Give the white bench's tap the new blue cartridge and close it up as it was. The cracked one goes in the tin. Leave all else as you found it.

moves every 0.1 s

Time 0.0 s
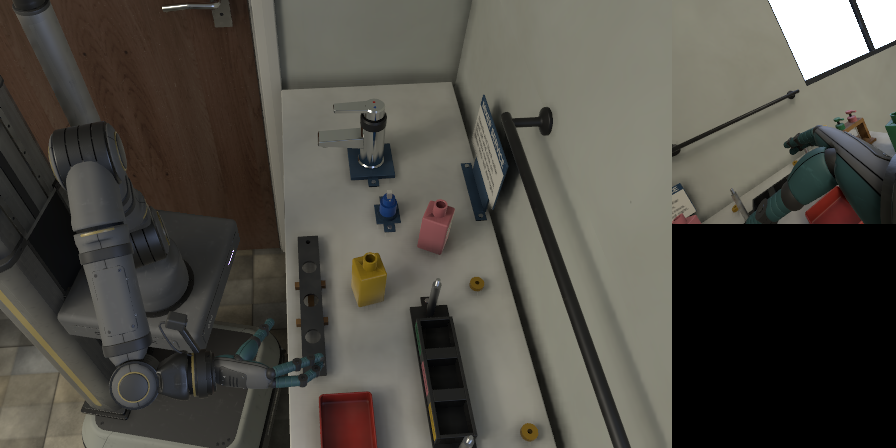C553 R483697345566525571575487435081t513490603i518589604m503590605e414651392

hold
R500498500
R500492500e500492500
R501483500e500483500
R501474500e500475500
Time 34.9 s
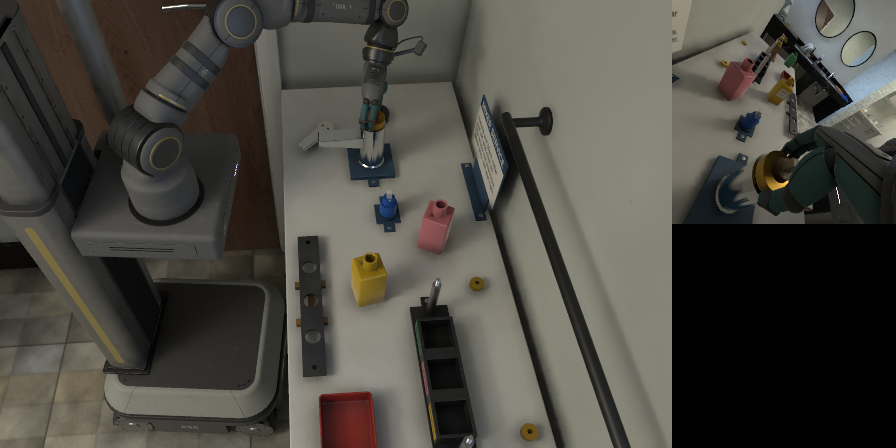C553 R518717484500600500466500406044t513511605i518569605m504567606e454655479

Rt500502500i500498500m500499499
Rt500510499i500492500m500496499
Rt501518497i500487498m500494498
R500500499500499500500t501520496i500486498m500492498
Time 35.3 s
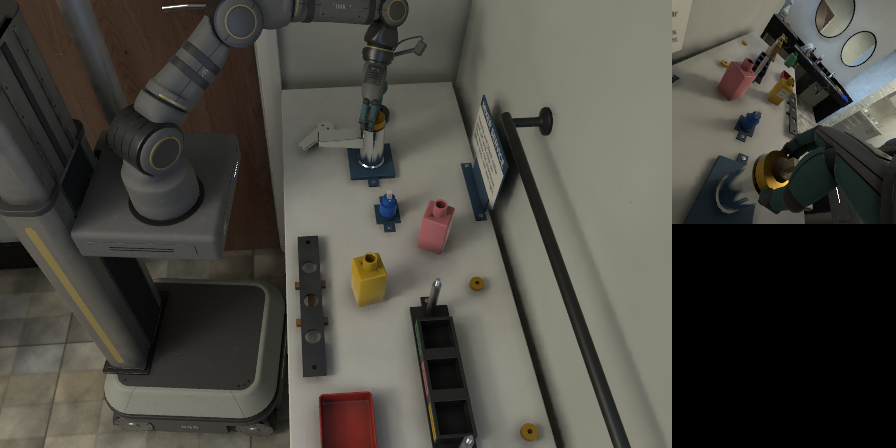C553 R518717484500600500466500406042t513512605i518568606m503566606e454655479

R500499499500494500500t501521496i499485498m500491498
R500499499501488500500i499486498
R500499499501481500500
R501499499500473500500
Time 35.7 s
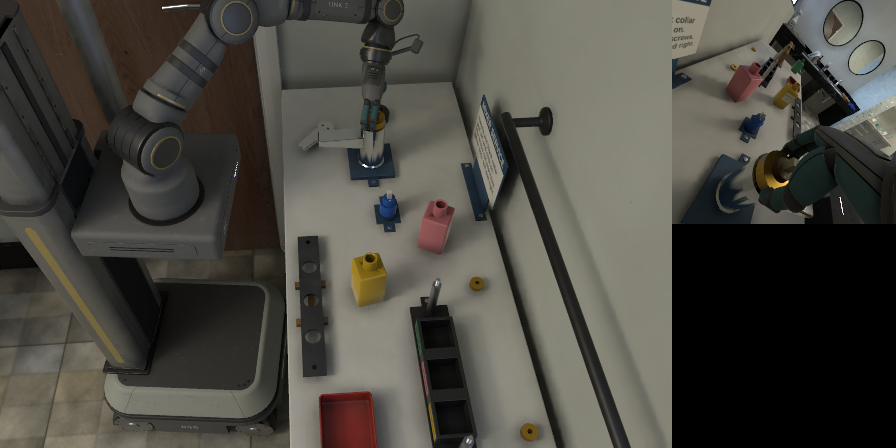C553 R518717484500600500477500403041t513513605i518567605m503565605e452653479

R501499499500460500500
R501499499500449500500
R500499499500449500500
R500499500500456500500
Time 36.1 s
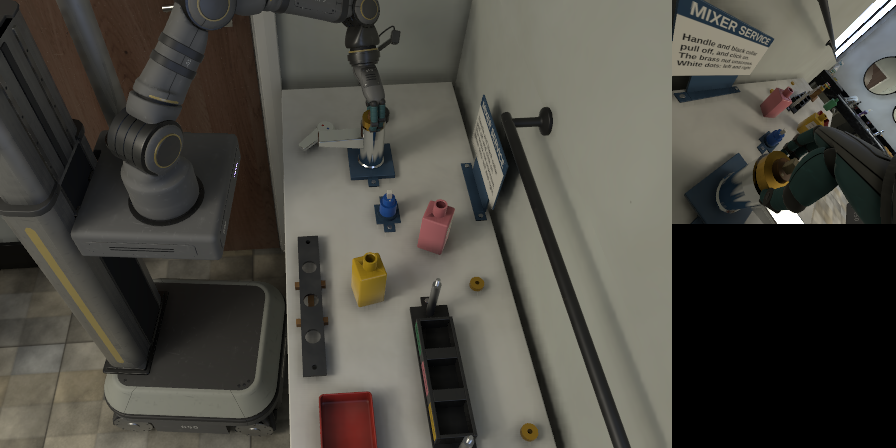C553 R518717483500600500527500404041t512513605i517567605m503565605e442643476

R500499500500472500500
hold
R500499500500495500500
hold
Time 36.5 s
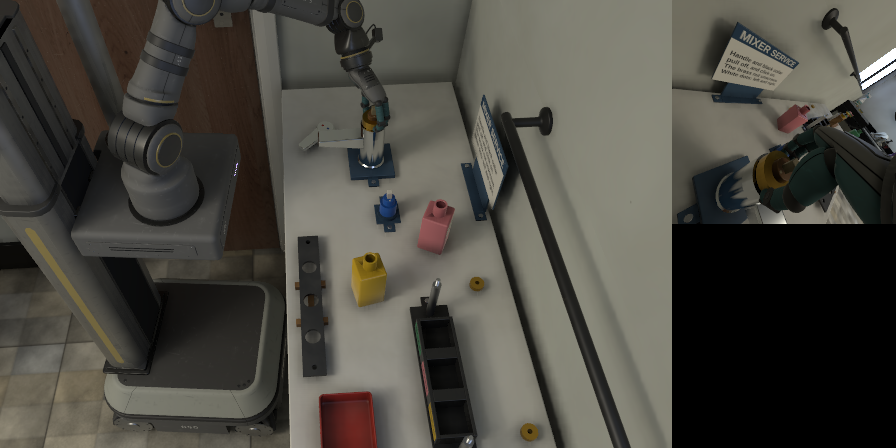C553 R518717483500600500550500414041t513513605i518567605m503565605e438639473

hold
hold
R500499500501489500500
R501499500501475500500
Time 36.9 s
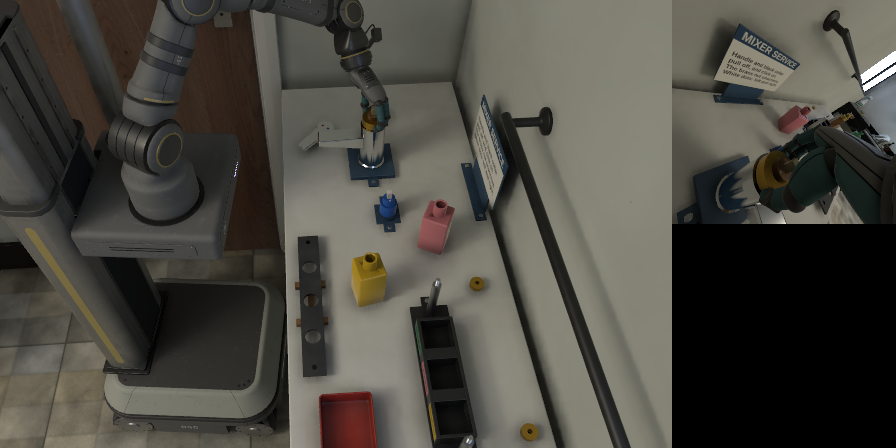C553 R518717483500600500553500415041t512513605i518567605m503565605e438638472

R501499500501457500500
R501499500500444500500
R500499500500436500500
R499500500501434500500
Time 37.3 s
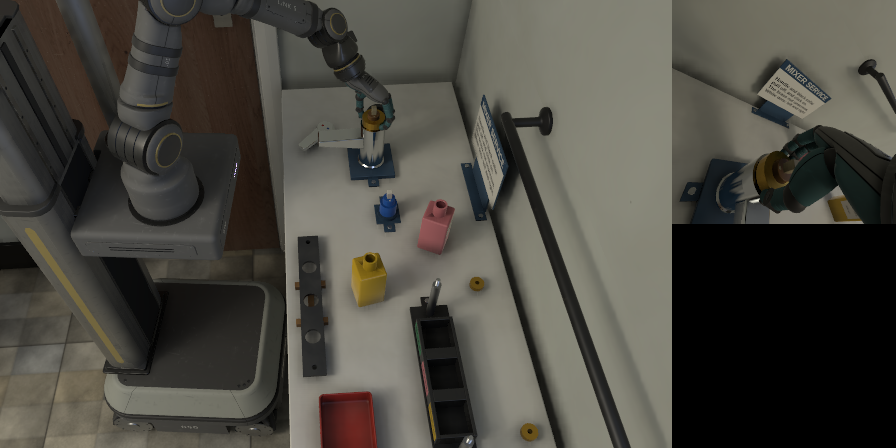C553 R518717483499600499591500458041t512513605i517567605m503565605e433631462

R499500500501441500500
R499499501501450500500
R500499501500458500500
R500500500500462500500
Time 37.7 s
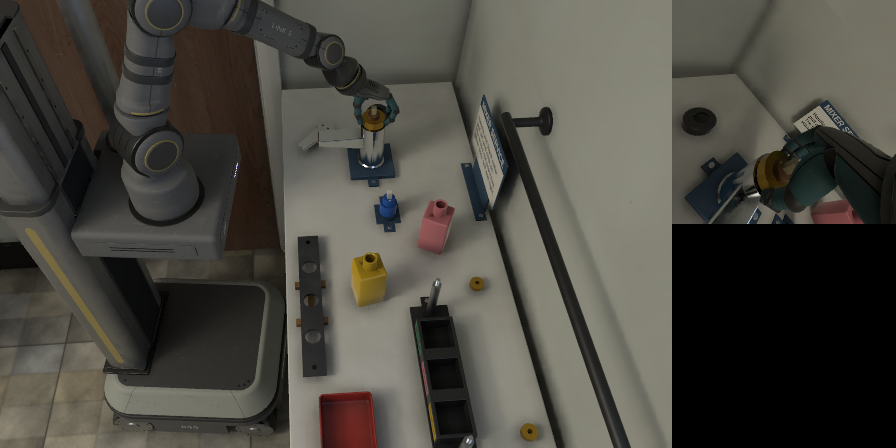C553 R518717483499600499598501519041t512513605i517567605m503566605e432628451

R500500500500462500500
R500500500501462500500
R500499501501461500500
R500499501502455501500
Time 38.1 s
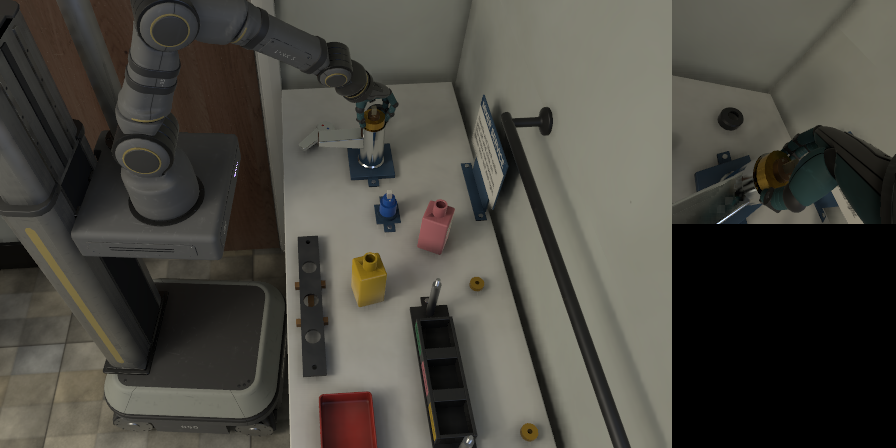C553 R518717483500600498581501559041t512513605i517567605m503566605e437628442

R500499501502445501500
R500499501502436501500
R500499501502431501500t503521496
R499499501501429501500
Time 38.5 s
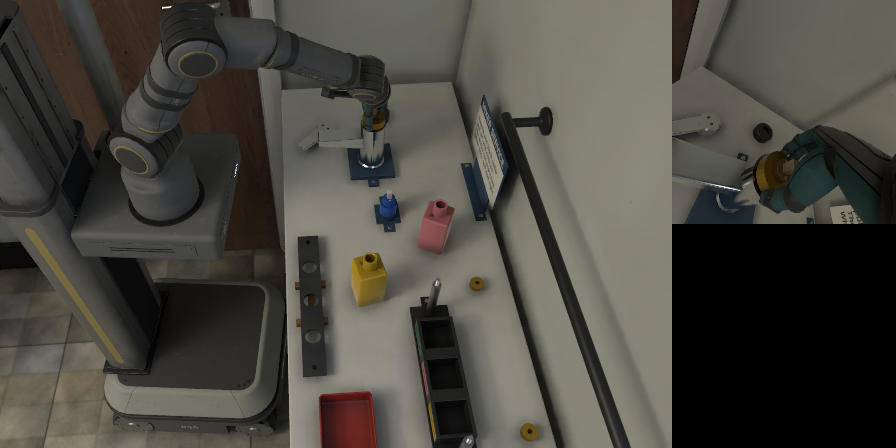C553 R519717483501600499526501597041t512512605i517566605m503565605e449635433

R499499500501429501500
R499499500500429501500
R499499500500429501500
R499499500500429500500
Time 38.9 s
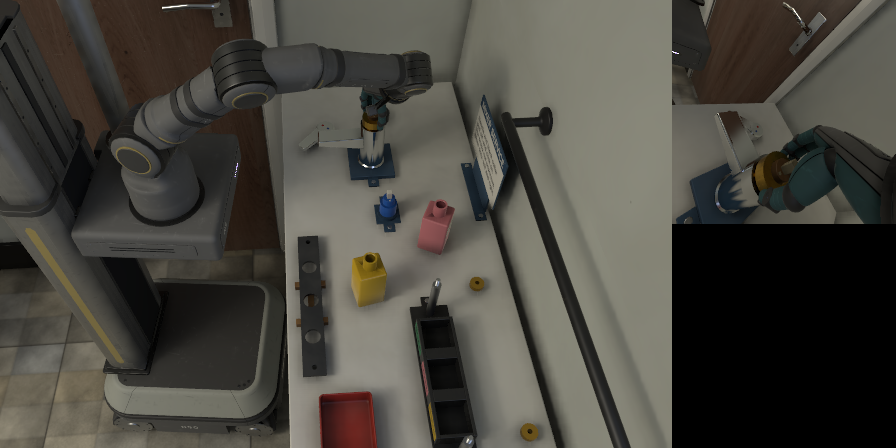C553 R519717484501600500447500585041t513512605i517566605m503564605e466649433

R499499499499429500500
R499499499499435500500
R499499499499446501500
R499499499499462501500
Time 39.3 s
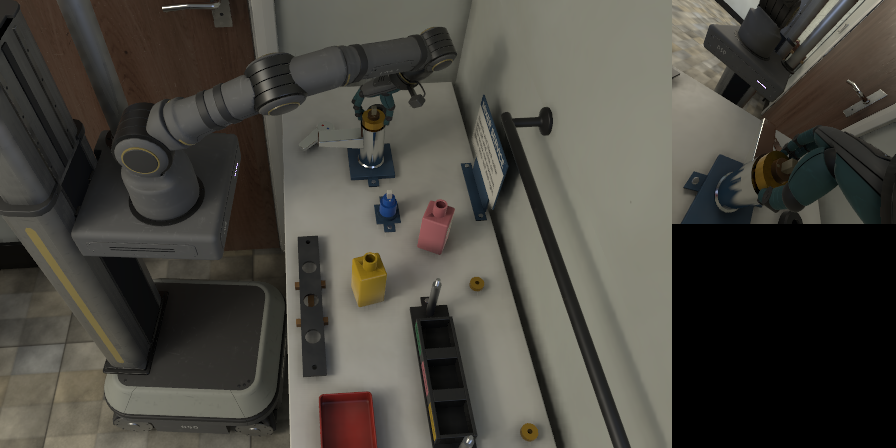C553 R519717484501600501403500524041t514512605i518566605m503564605e474664446

R499499499499478500500
R499499499499489500500t500522495m501493498
hold
hold
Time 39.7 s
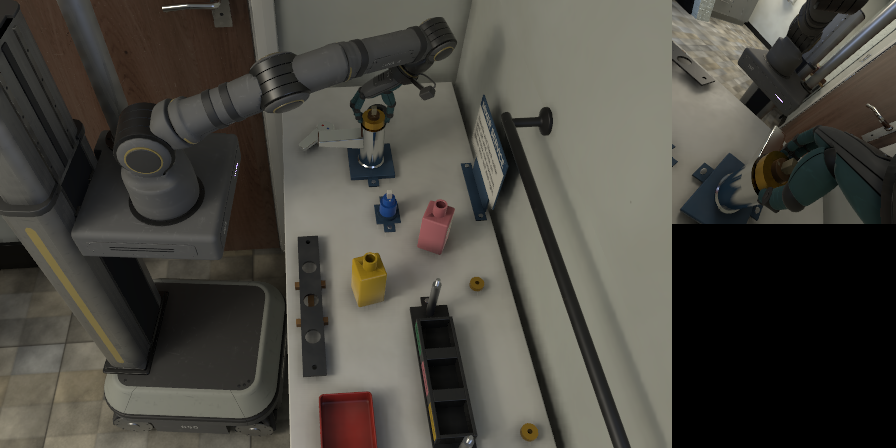C553 R518717484500600500400500505041t514512605i518566605m503564605e475667451

hold
R500499498500502500500t500517497i499490499m501495499
R500499498500504500500t500506500i500497500m500498500
R500499498500509500500t500499500i500501500m500501500
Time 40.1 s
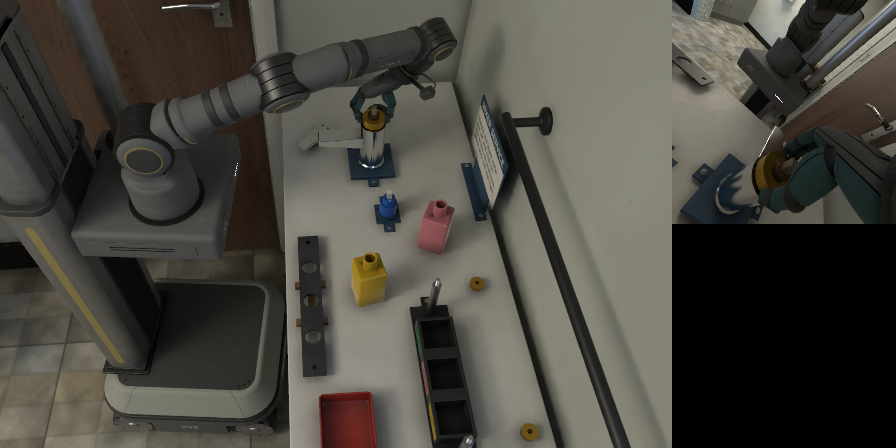C553 R518717484500600500400500506042t513512605i517567606m503565606e475667450

R499499499500517500500t501499500i500501500m500501500
R500499499500534500500t501498500i500502500m500502500
R500499499501550499500t501498500i500502500m500502500
R500499499501561500500t501495500i500505500m500506500
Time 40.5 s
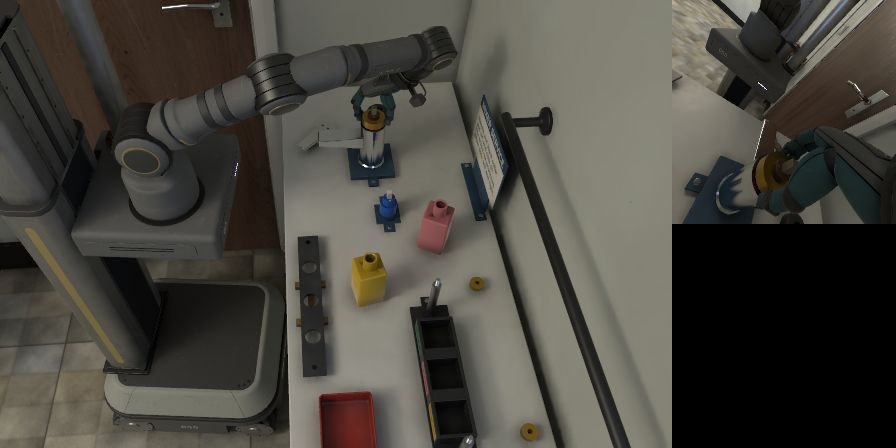C553 R519717484500600499407501538047t513509605i517569606m503567606e474662443

R499499499501565500500t500494500i500506500m500507500
R499499499501567500500t500496500i500504500
R500499499500568500500
R500499498500568500500t499500500
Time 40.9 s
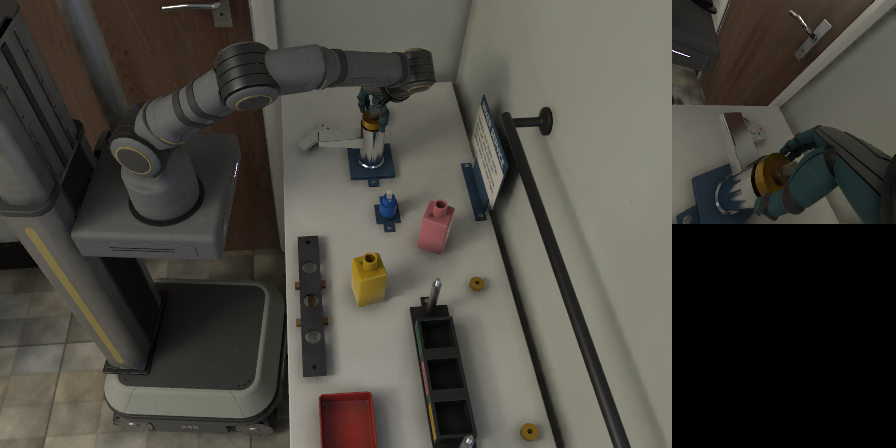C553 R518717484501600499459501591057t513504605i518574606m503574606e463647431

R500500498501568500500
R500500498501567500500
R500500498501566500500
R501500498500564500500
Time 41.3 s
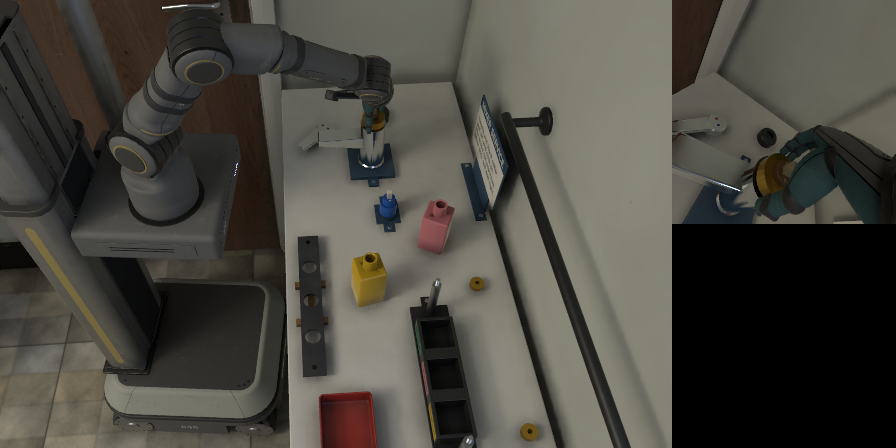C553 R518717484500600499535501594057t513504605i518574606m503574606e448634432

R500500498499561500500
R500499499500554499500
R501498500501547499500
R501498501501541499500
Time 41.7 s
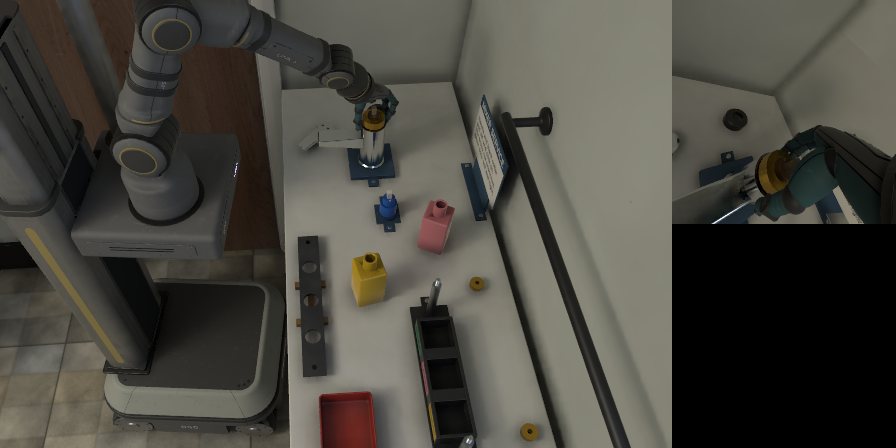C553 R518718483499600499585502553057t512504605i518574606m503574606e436628443

R501498501501538499500
R501498501500539499500
R502498500500541499500
R503498499499544499500
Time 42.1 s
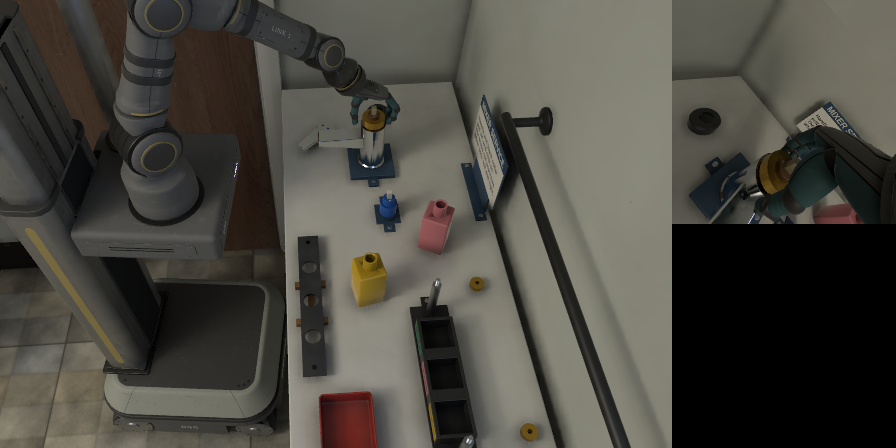C553 R518717484498600501599502511057t512504605i518574606m503574606e432628452

R503498498499552499500
R502498499499559499500
R501498499499565499500
R500499500499567499500e518526545
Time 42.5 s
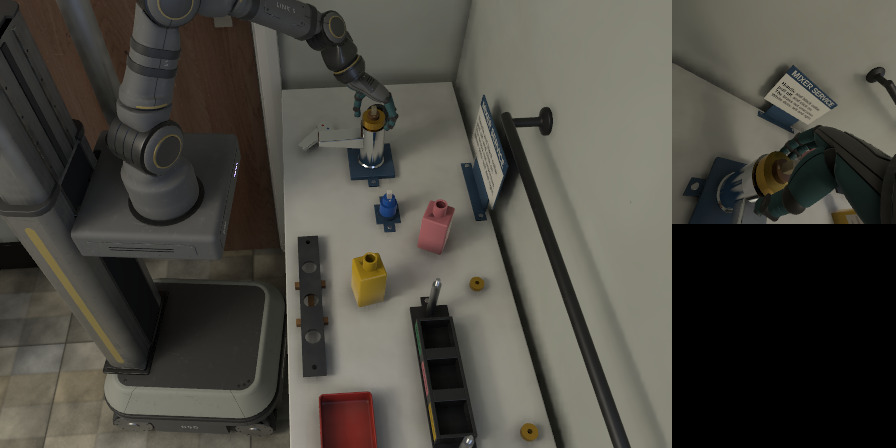C553 R519717483499600501586501449057t512504605i518574606m503574606e434631462

R500500500499567499500
R499500500499567500500
R499501500500567500500
R499501500500566501500
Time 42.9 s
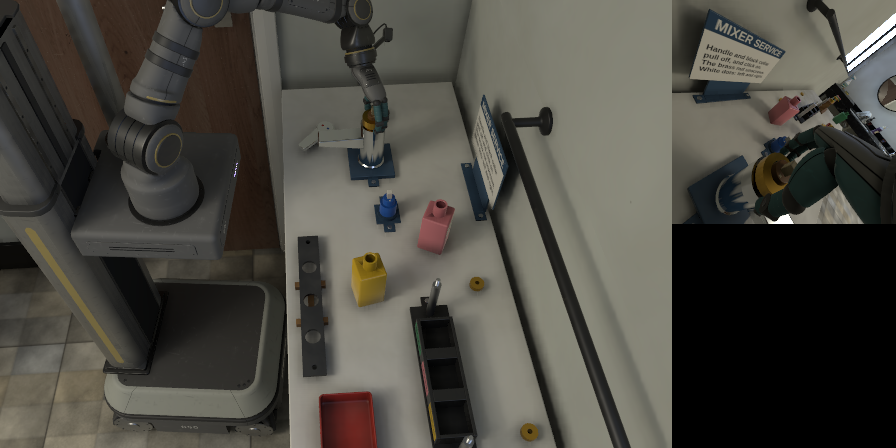C553 R519717483500600500525500403057t512504605i518574606m503574606e443643476

R499501500500566501500
R500500499500564501500
R500500499500556501500
R499499499500545501500
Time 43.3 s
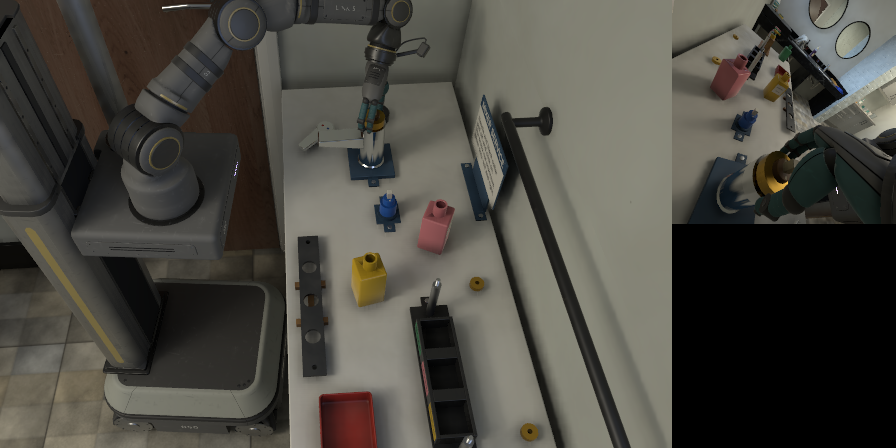C553 R519717484500600500453500412057t512504605i518574606m503574606e457658478

R499499499500528501500
R499499499500514500500
hold
hold
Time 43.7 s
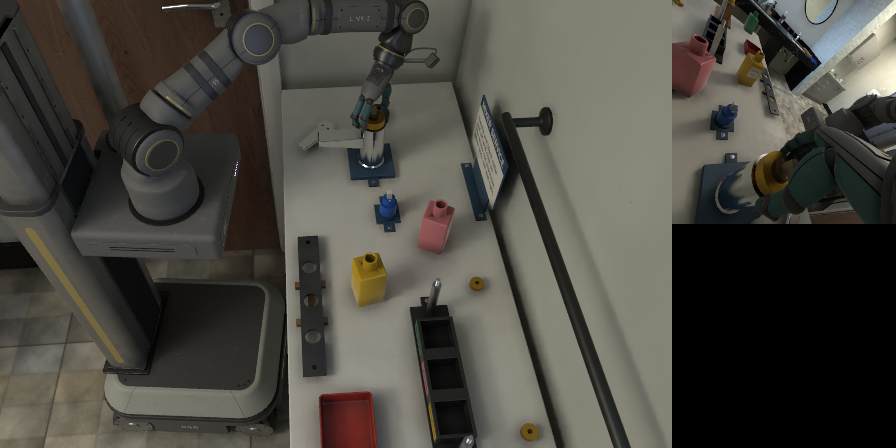C553 R518717484500600500432500426057t512504605i518574606m503574606e461662476

hold
Rt500501500i500499500m500497500
Rt500503500i500497500m500495500
Ri500496500
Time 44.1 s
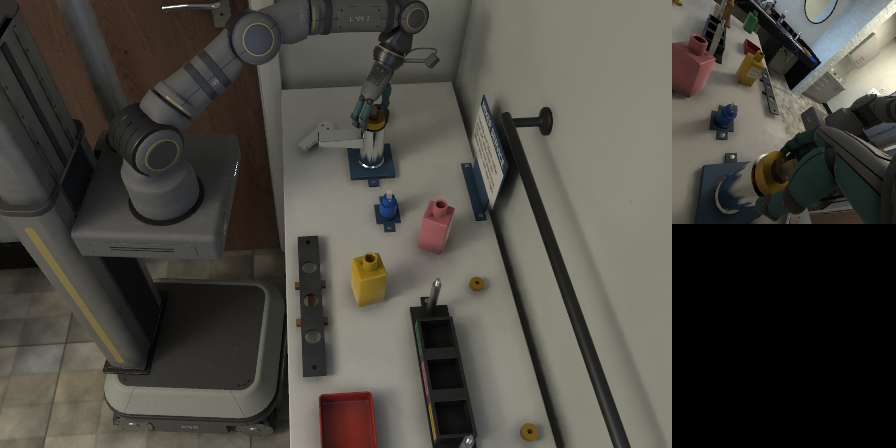C553 R518717484500600500432500426056t512504605i518574606m503573606e461662476

Rt500503500m500494500
Rt500503500i500496500m500494500
Rt500503500i500496500m500494500
Rt500503500i500496500m500494500
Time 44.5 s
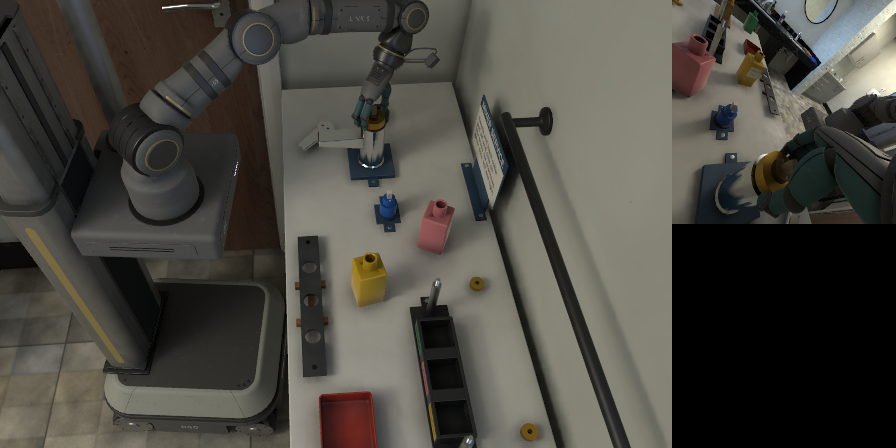C553 R518717483500600500432500426046t513508605i517568606m503566606e461662476

Rt500503500i500495500m500499500
Rt500504500i500500499m500500499
Ri500497500m500496499
Rt501511499i500492499m501493498
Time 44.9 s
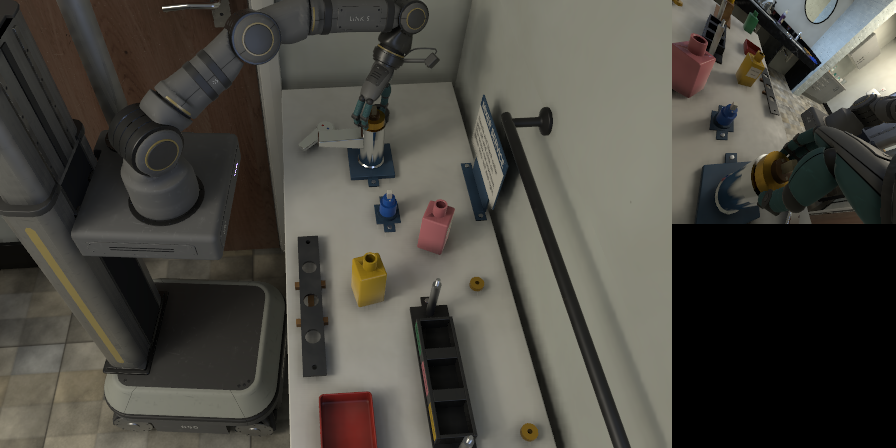C553 R518717484500600500432500426044t513510605i518568605m503566606e461662476

Rt501518497i500486498m501490498
R501499499500498500500t501520496i500486497
R501499499500488500500t501521496i499485497m500489497
R501499499500476500500t501520496
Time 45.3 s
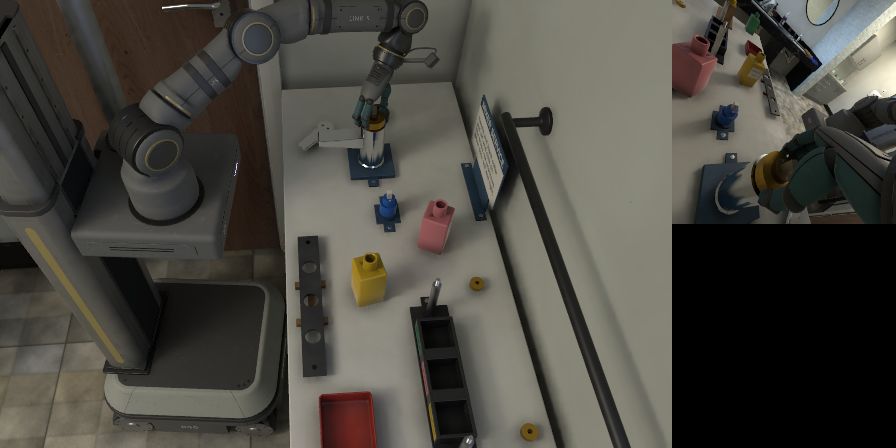C553 R518717483500600500435500424041t513512605i518566605m503564606e461662477

R501499499500459500500
R501499499500446500500
R501499500500438500500
R501499500500434500500
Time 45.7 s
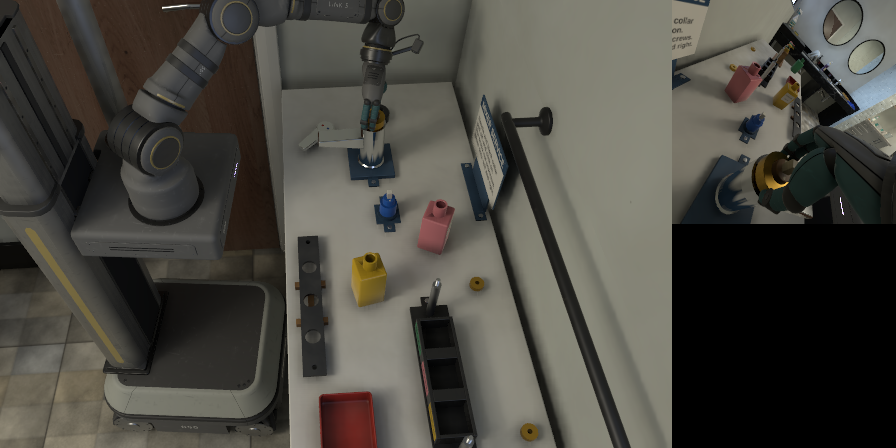C553 R518717483500600500483500402041t513512605i517566605m502564606e450651479

R501499500500433500500
R500499500500432500500
R500499500500432500500
R500499501500432500500
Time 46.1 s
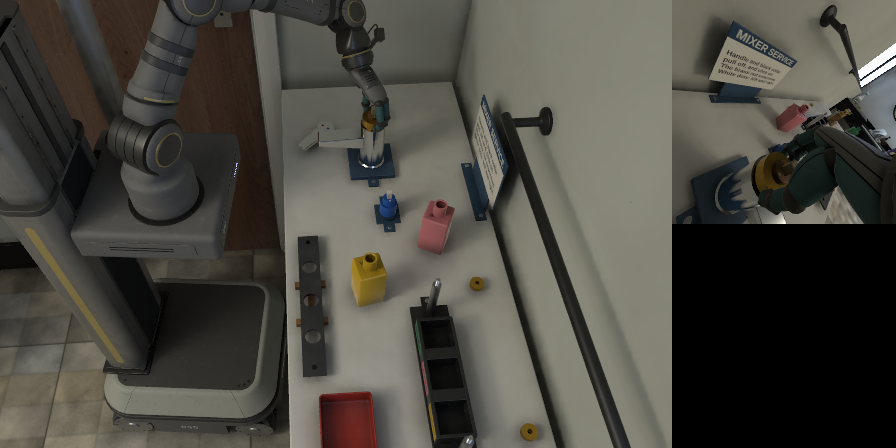C553 R519717483500600500556500417041t513511604i517565605m502563605e438637471

R499499501500433500500
R499499501500435500500
R499499501501441500500
R498500501501447500500
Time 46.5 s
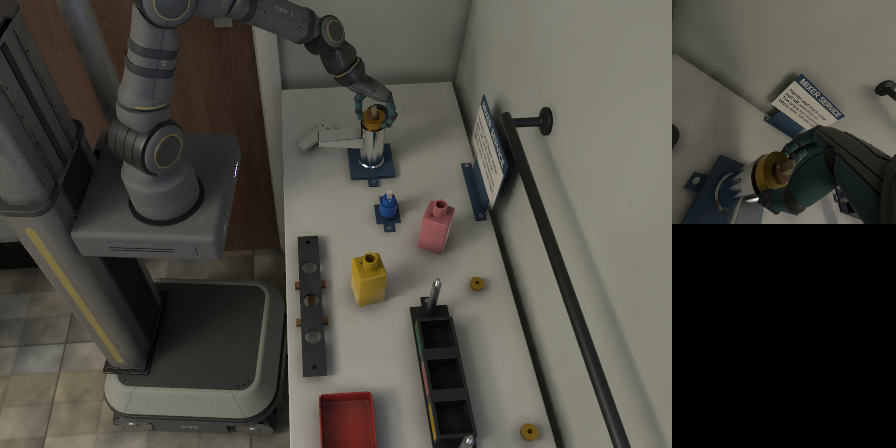C553 R519717483499600499598501478041t513511604i517566605m502564605e432629458

R498499501501452500500
R498499500501457500500
R499499500500461499500
R499499500500463500500
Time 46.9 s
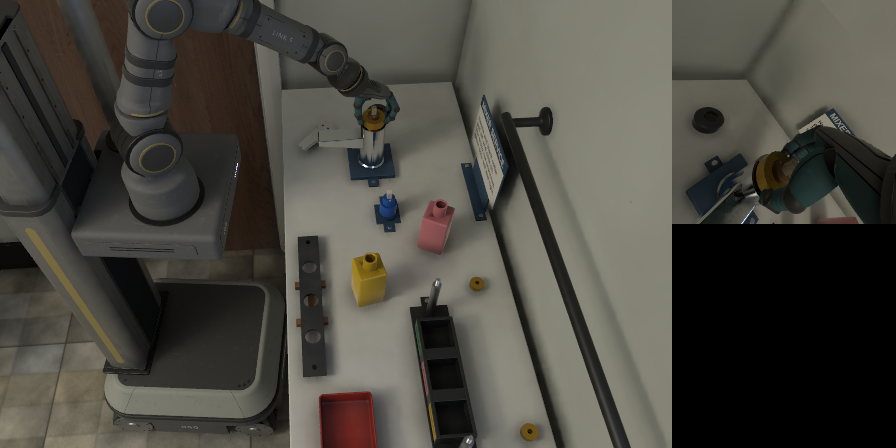C553 R519717483499600499595501530041t513512604i517566605m502565606e433627448

R499500500500461500500
R499500500501455501500
R499499500502450501500t500519496
R499498500503443501500
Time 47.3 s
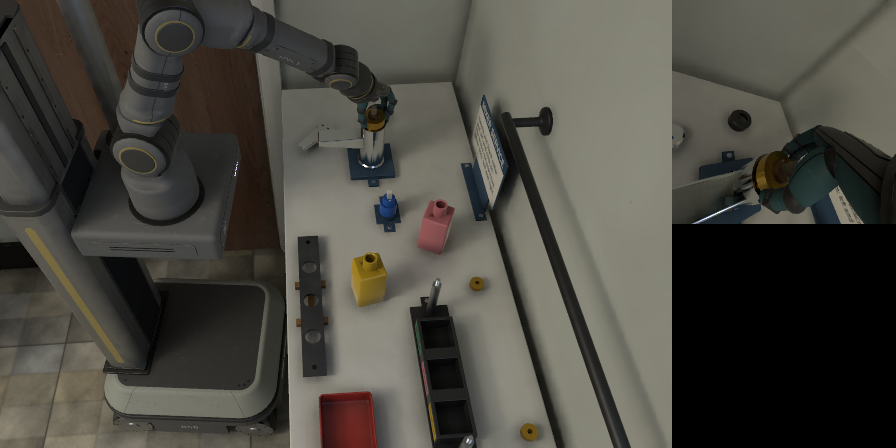C553 R519717483500600497570502572041t513512604i517566605m502564606e440629440

R499498500503438501500
R499498500502435502500
R499499499501434502500t500517498i500487499m502490498
R499499499501434501500t501520497i500487498
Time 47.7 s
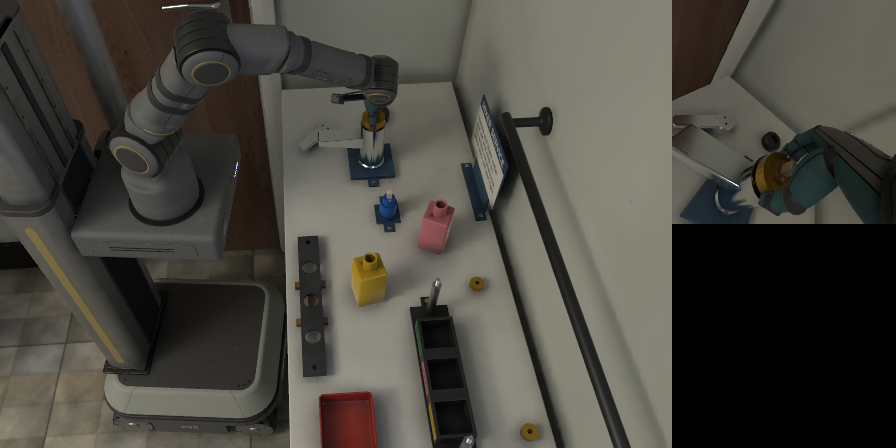C553 R518717484500600499504501600041t512511604i517565605m503564606e454638432

R499499498501434501500t501521497i500487498m501490498
R500499498500435500500t502522496
R500499498500435500500
R500499498500435500500t501515498i500491499m501493498
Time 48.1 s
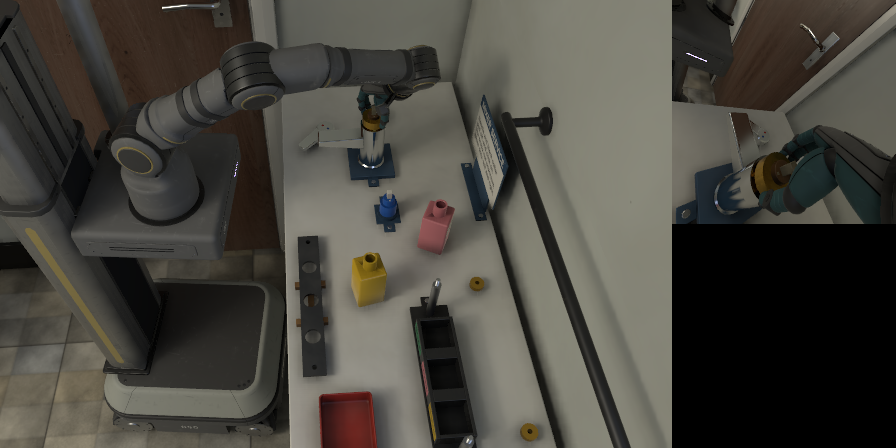C553 R518717484501600500433501574041t512510605i518565605m503563606e468652436

R500499498500436501500t501517497i500490498m501492498
R500499498499444501500t501519497i499488498m501491498
R500499498499455500500t501521496i499486497m501490497
R500499498499472500500
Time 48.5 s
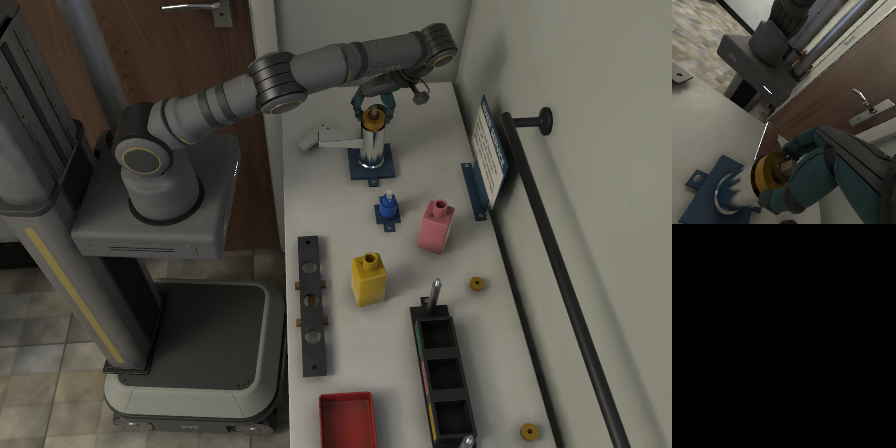C553 R518717484500600500401500516041t513511604i518566605m503564606e475665448

Rt500518497i500488498m500491497
Rt501520496i499487497m500490497
Rt501521496
hold
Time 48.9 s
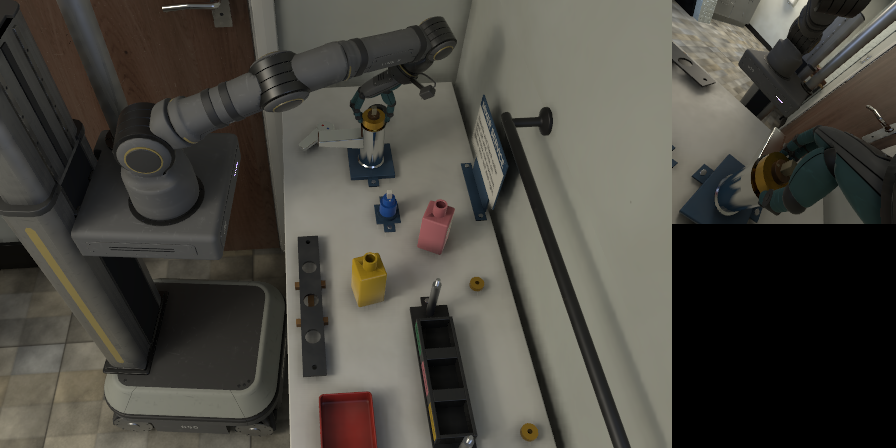C553 R518717483500600500400500504041t512511604i517565605m503563606e475667451

hold
R501499499500502500500t501511499i500493499m501495499
R501499499500504500500t500499500i501500500m500499500
R500499499500510500500i500501500m500501500
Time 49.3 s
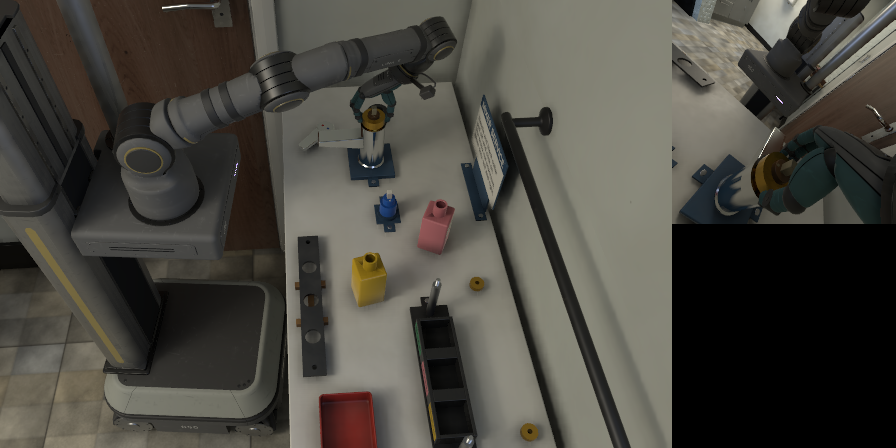C553 R518717484500600500400500505042t512510604i518566605m503564606e475667451

R500499499501518499500t500498500i500501500m500501500
R500499499501535499500t500498500i499502500m500502500
R500499499501550499500t500497500i500502500m500502500
R500499499500561500500t500494500i500507500m500510499
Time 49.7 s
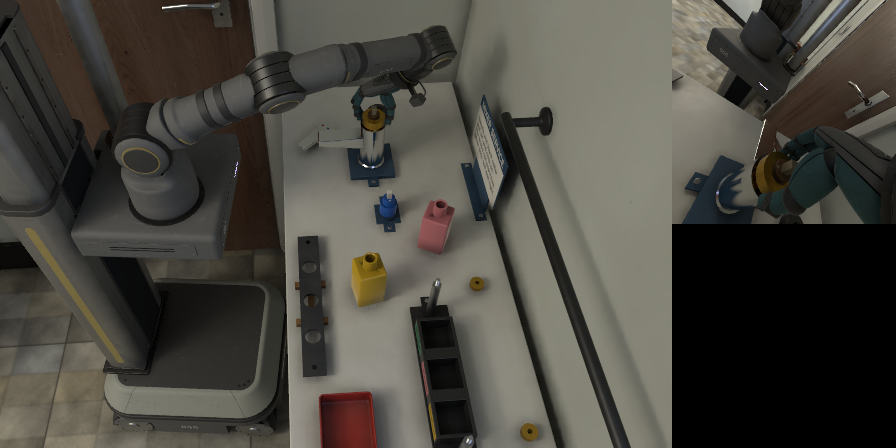C553 R518717483501600500407501537047t512508604i517569605m503567606e473661444

R500499499501566501500t501496500m501508499
R500499500501568501500i500504500
R500499499501568500500t501500500m501501500
R499499499501568500500e453454490
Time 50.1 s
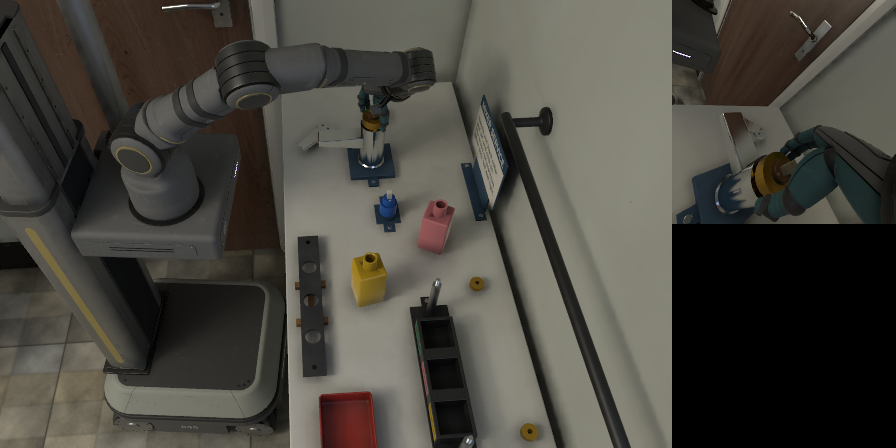C553 R518717484501600499458501591058t513504604i518574605m503575605e463647432

R500499498501568500500
R500499498500568500500
R500500498500567500500
R500500498500565500500
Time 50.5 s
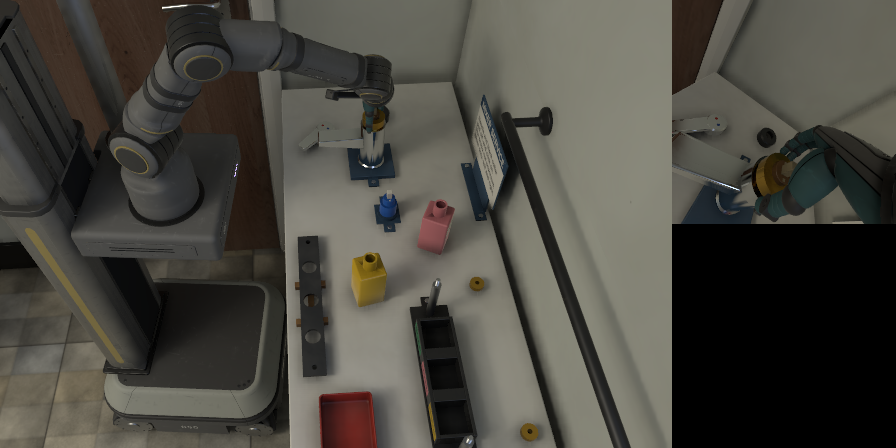C553 R518717484500600499535501594057t513504604i518574605m504574605e447633434

R500500498500562500500
R501499498500555499500
R501498500501546499500
R501498501501540498500
